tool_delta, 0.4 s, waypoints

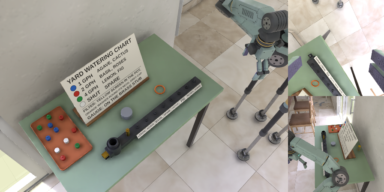R 450 865 687, 0 100 0, 19 0 -98, 120. Base. Camera 1160, 0 85 53, 100 0 0

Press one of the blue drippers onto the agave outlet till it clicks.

R500500500500500500501 B526538481
